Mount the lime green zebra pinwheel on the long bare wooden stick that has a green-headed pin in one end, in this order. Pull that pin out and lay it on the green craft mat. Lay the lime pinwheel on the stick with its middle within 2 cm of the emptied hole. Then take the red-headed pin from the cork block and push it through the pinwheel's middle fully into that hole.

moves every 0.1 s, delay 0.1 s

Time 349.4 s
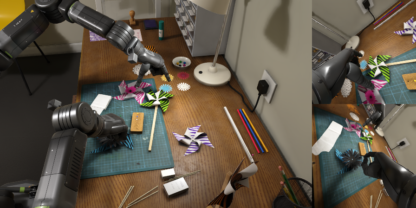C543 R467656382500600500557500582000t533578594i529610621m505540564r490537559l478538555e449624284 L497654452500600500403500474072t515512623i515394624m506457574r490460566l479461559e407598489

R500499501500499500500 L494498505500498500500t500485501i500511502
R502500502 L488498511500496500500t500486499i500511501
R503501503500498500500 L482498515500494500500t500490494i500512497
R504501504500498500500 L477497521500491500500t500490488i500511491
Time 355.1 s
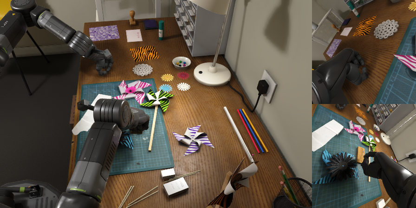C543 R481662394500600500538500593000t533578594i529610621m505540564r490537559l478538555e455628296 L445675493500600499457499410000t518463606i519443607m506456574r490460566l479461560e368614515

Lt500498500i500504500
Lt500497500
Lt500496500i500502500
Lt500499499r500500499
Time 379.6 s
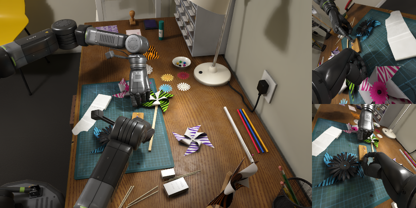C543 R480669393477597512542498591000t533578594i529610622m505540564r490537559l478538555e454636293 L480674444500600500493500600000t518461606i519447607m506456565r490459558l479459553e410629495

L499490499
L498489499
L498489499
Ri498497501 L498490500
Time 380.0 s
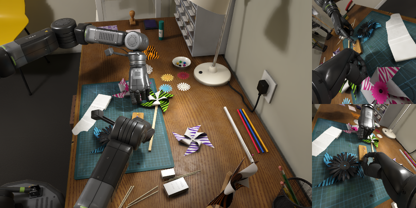C543 R480669393477597512542498591000t533578594i529610622m505540564r490537559l478538555e454636293 L480671444500600500493500600000t518461606i519447607m506456565r490459558l479459553e410628495

L499491500
L499493500
hold
hold
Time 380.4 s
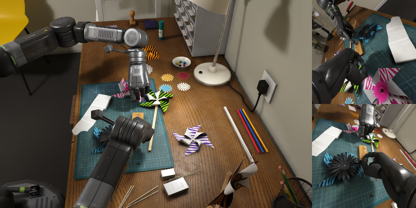C543 R480669393477597512542498591000t533578594i529610622m505540564r490537559l478538555e454636293 L480668444500600500493500600000t518461606i519447607m506456565r490459558l479459553e410627495

hold
Ri499496501
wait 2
L498493498500496500500
L498486496500493500500
L498479494500489500500e494487504
L498479493501486499500
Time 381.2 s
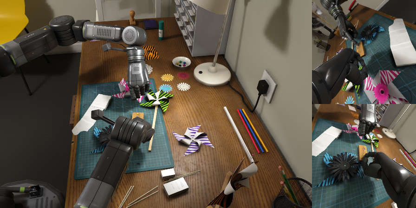C543 R480669393477597512542498591000t533578594i529610621m505540564r490537559l478538555e454636293 L480665443500600500487500599000t518461606i519447607m506456565r490459558l479459553e409625496

L498485494503484497500
Ri498497501 L498493496505483495500
L499498497506483494500
L500498497506483493500
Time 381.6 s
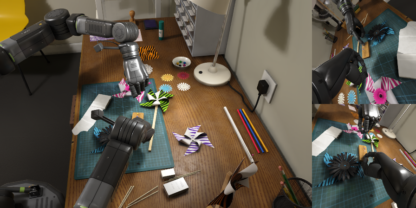C543 R480669393477597512542499591000t533578594i529610621m505540564r490537559l478538555e454636293 L480660441504600505465496594000t518461606i519447607m506456565r490459558l479459553e405620498

L500498496506483493500
L500498496507483493500e494483501
L500499496507482493500e496482499
L500499496507482493500
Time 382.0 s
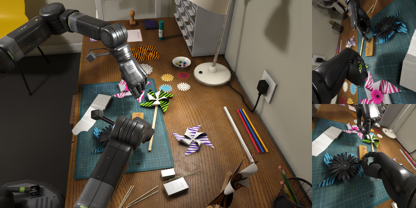C543 R480669393477597512542499591000t533578594i529610621m505540564r490537559l478538555e454636293 L480660440510598516444492582000t518461606i519447607m506456565r490459558l479459553e402615500

L501499496506482493500
L501498496506483493500
L501499497506483493500
Ri499496502 L500500496507483493500
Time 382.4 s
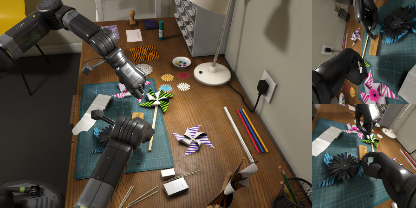C543 R480669393477597512542499591000t533578594i529610621m505540564r490537559l478538555e454636293 L481660439514595528425492566000t518461606i519447607m506456565r490459558l479459553e402609499

L501499496507482493500
L501499496507482493500
L501499497506482493500e514490482
L501500497506482493500
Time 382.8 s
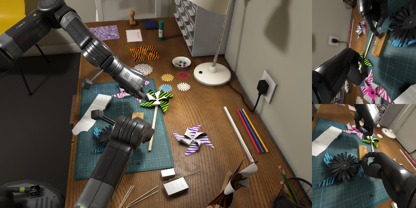C543 R480669393477597512542498591000t533578594i529610622m505540564r490537559l478538555e454636293 L482660438514590540411494545000t518461606i519447607m506456565r490459558l479459553e406605494

L501500497506483493500
L501501497507483494500t500497499i501504498m500500499r500499499
L500503496509483495500
L500506495510483497500
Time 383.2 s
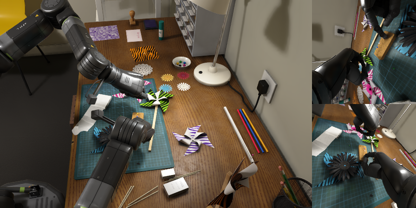C543 R480669393477597512542498591000t533578594i529610622m505540564r490537559l478538555e454636293 L482660438511585551403499523000t518461606i520448608m506456564r490458557l479459552e412602487

L500509495511484498500e522496464
Ri498496501 L500510496511485499500
L499510497509488499500
L499511497506492499500
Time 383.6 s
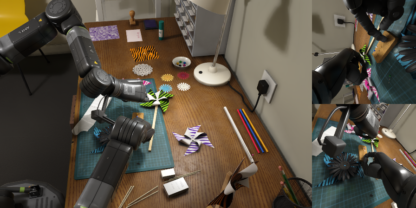C543 R480669393477597512542499591000t533578594i529610621m505540564r490537559l478538555e454636293 L482663436501577564400500501000t518461606i520448608m506456564r490458557l479459552e420600474

Ri498496501 L499510498
L499509499501499500500
L499506500
hold
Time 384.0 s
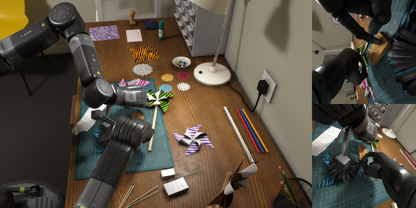C543 R480669393477597512542498591000t533578594i529610621m505540564r490537559l478538555e454636293 L482667436497574567400500496000t518461606i520448608m506456564r490458557l479459552e424603469

Ri498495502
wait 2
L501500499
L502500498
L502500497
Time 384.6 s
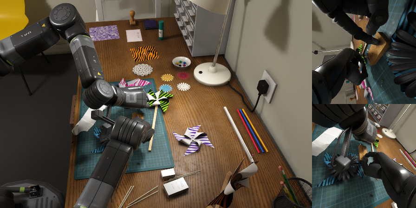C543 R480669393477597512542498591000t533578594i529610621m505540564r490537559l478538555e454636293 L482668435497574567400500496000t518461606i520448608m506456564r490458557l479459552e424603468

L500498497499500500500
L499497497498500500500
L499496497497500500500
L499496497496500500500
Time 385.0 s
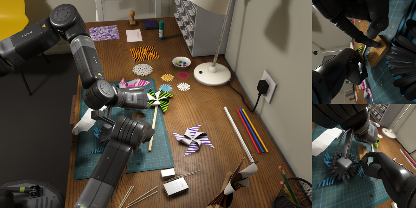C543 R480669393477597512542498591000t533578594i529610621m505540564r490537559l478538555e454636293 L483668434497575566400500496000t518461606i520448608m506456564r490458557l479459552e425604468

Ri498495502 L499496497496500499500
L499497497495500499500
L499497497494500500500
L499497498494500500500
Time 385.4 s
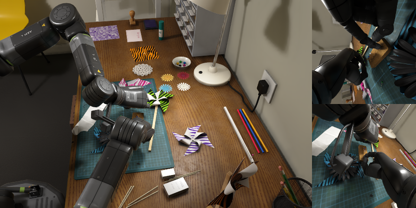C543 R480669393477597512542498591000t533578594i529610621m505540564r490537559l478538555e454636293 L483667433498579561400500496000t517461606i520448608m506456564r490458557l479459552e424604469

L499497498494500500500
hold
hold
hold
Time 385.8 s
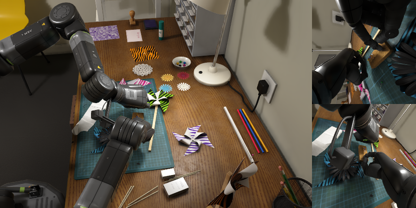C543 R480669393477597512542498591000t533578594i529610621m505540564r490537559l478538555e454636293 L483666432498583556400500496000t517461607i520448608m506456564r490458557l479459552e423604471

hold
hold
Ri499495502 L499499499497500500500
L499499498495500500500
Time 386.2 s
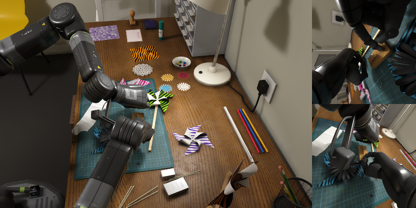C543 R480669393477597512542498591000t533578594i529610621m505540564r490537559l478538555e454636293 L483666432498583556400500496000t517461607i520448608m506456564r490458557l479459552e423604471

L499499498493500500500
L500499499493500500500t501497498i500502499
L500499499493500500500t501496498i500502499m500500501e497502507
L499499498494500500500
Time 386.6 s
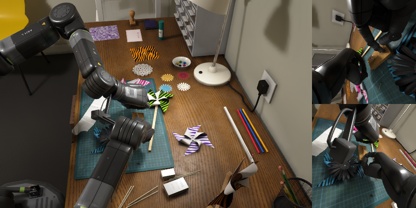C543 R480669393477597512542498591000t533578594i529610622m505540564r490537559l478538555e454636293 L483667430498588548400500496000t517460606i520449607m506456564r490458557l479459552e422605474

L499499499496500500500
hold
hold
Ri498496501 Lt500498500i500501500
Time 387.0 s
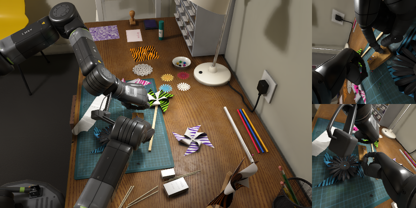C543 R480669393477597512542498591000t533578594i529610622m505540564r490537559l478538555e454636293 L483667430498590544400500496000t518460606i520449607m506456565r490458557l479459552e421605476

Lm500500501r500500501l500500501
Lt500498499m500500502r500501502
Li500502499r500501502l500500502
Lm500500502r500500502
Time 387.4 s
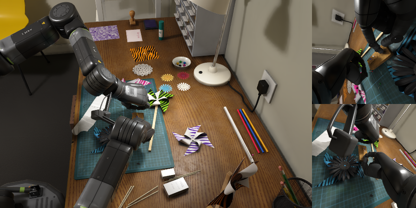C543 R480669393477597512542498591000t533578594i529610621m505540564r490537559l478538555e454636293 L483667430498590544400500496000t517460606i519448608m506456566r490458559l478459553e421605476

hold
Lr500500501
Ll501501500
hold
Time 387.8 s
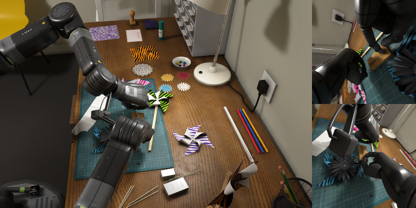C543 R480669393477597512542498591000t533578594i529610621m505540564r490537559l478538555e454636293 L483667430498590544400500496000t517460606i519449608m506456568r490458560l478459555e421605476

hold
hold
Ri498496502 Li501501499
hold
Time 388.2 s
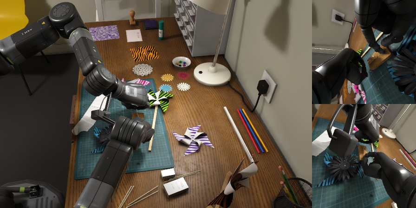C543 R480669393477597512542498591000t533578594i529610621m505540564r490537559l478538555e454636293 L483667430498590544400500496000t517460606i519449608m506456568r490459560l479460555e421605476

L499498500t500499499i500501499
R499501500 L499494500t501501499i500498500m500500502r500500502l500500501
R499500499 L499490500t500506501i499493501m500501505l500500503
R500500499 L499487501t500508502i498490501r499499503l500500503
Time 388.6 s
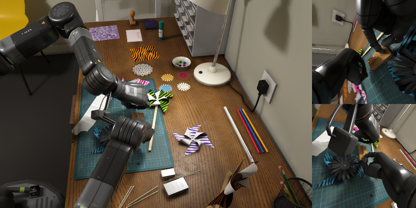C543 R480669393477597512542499591000t533578594i529610622m505540564r490537559l478538555e454636293 L483666430498590544400500496000t517461606i520447607m506456569r490459561l479460555e421605476

R501500497 L499485501t500506500m500500504r499500502l500500503
R502500497i499497501 L498485501499499499500i499496500r500500502
R503500496e500508502 L498486501498497499500
R503500495e500512502 L497489503495493498500r500501501
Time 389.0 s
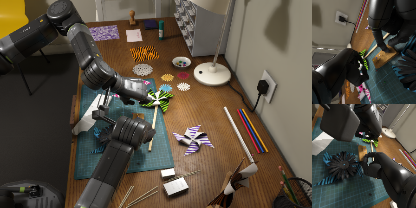C543 R481669392477597512542499591000t533578594i528608622m505540564r490537559l478538555e454635293 L483660430498590543400500496005t517468606i518438608m506456574r490459564l478460559e420603476

R502501494499501500500e499513501 L497490504492488497500r500501501l500501501
R501501493499502500500i500499500 L496492505490485497500
R500500493 L496492505489485496500r500501501
R500500493499502500500 L495493506489485496500t500500501l501500500e496501507
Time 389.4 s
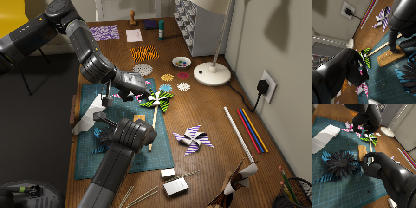C543 R482669390477597512543499590000t533578594i529609622m505540564r490537559l478538555e453639292 L482657431496594533402503479006t518468606i518438608m506456574r490460565l478461560e419602478

R500500493499502500500 L495493506489485496500e495499507
R500500493499502500500i499499500 L494492505489485497500
R500500493500502501500 L494492505489485497500
R500500493500502501500 L494493505490485497500
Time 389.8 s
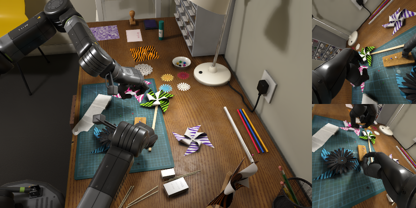C543 R483669387477597512546500589000t533578594i529609621m505540564r490537559l478538555e452639290 L480655432496598517409503459006t518468607i518438608m506456574r490460566l479461560e416602481

R500500493499502500500 L495493505490485496500
R500499493499502500500 L495493505490486496500
R500499494 L496494504491488497500
L497496503495492499500
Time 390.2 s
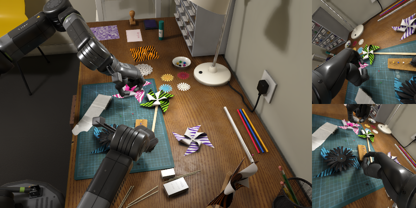C543 R483669384477597513548500588000t533578594i529610621m505540564r490537559l478538555e451639288 L478652434499600503419501442006t518468607i518438608m506456574r490460566l479461560e414603484

Ri499498501
R499500500
hold
hold
L499499500500496499500
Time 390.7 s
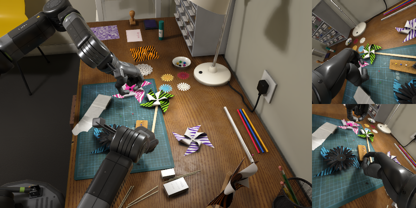C543 R483669384477596513548500588000t533578594i529610621m505540564r490537559l478538555e450639287 L478652434500600500422500438006t518468607i518438608m506456574r490460566l479461560e414603485

L499500499500490499500
L499501498500485500500e509497486
L499502498500482500500
Ri500498501 L499501498500481500500e509493482
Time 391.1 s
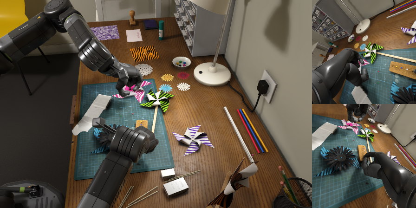C543 R483669384477596513548500588000t533578594i528610621m505540564r490537559l478538555e450639287 L478652433500600500431500427006t518468607i518438608m506456574r490460566l479461560e416603482

L498502498500481500500e508489480
L498501498500481500500e506486480
L498501499500481500500e505487479
L499500499500481500500e504486479
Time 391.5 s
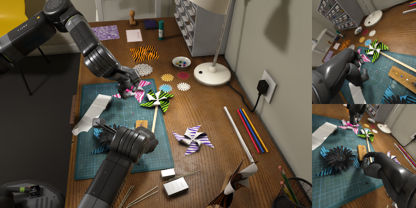C543 R483669384477596513548500588000t533578594i529610621m505540564r490537559l478538555e450639287 L478654433500600500453500412006t518468607i518438608m506456574r490460566l479461560e419599475

L499501499500481500500e504487478
L499502498500480500500e505490477
L499501498500481500500e504490478
L498501498500481500500
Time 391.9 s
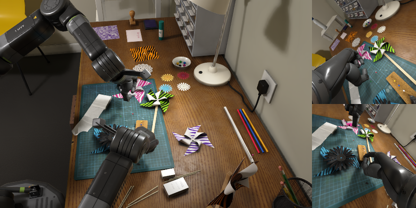C543 R483669384477596513548499588000t533578594i529610622m505540564r490537559l478538555e450640287 L478654432500600500478500402006t518468607i518438608m506456574r490460566l479461560e420594467

L498501499500481500500
Ri499499501 L498503499500481500500e508505485
L499503499500481500500
L499502498500481500500e505499481
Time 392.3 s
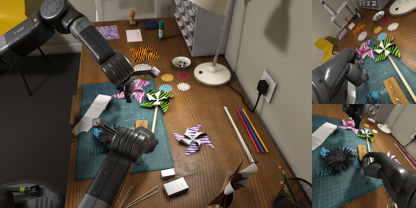C543 R483669384477596513548500588000t533578594i529610622m505540564r490537559l478538555e450639287 L477655431500600500504500400006t518468607i518438608m506456574r490460566l479461560e423593460

Ri499500500 L499503499500481500500
L499503498500481500500
L499505498500480500500e507509487
Ri499500500 L499505498500480500500
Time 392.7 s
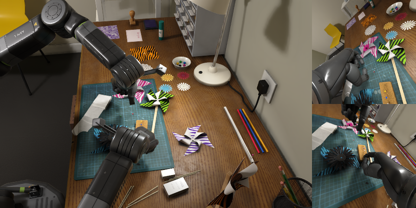C543 R483669384477596513548500588000t533578594i529611621m505540564r490537559l478538555e450639287 L477657430500600500530500405006t518468607i518438608m506456574r490460566l479461560e425594454

Ri499499500 L499505498500481500500e506508486
L499507498500481500500e506508486
L500506498500481500500e505507486
Ri499497500 L500505498500481499500e505509490
